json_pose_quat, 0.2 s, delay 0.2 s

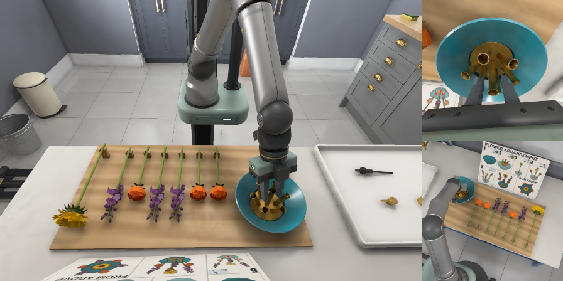R 581 199 83, 34 12 -93, -33 95 0, 32. Camera 868 17 593, -69 3 -72, 1 100 3
{"arm": {"position": [0.581, 0.199, 0.083], "rotation": [0.180, -0.163, 0.970, 0.030], "gripper": 0.032}}

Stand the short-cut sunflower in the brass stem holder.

{"arm": {"position": [0.578, 0.197, 0.095]}}
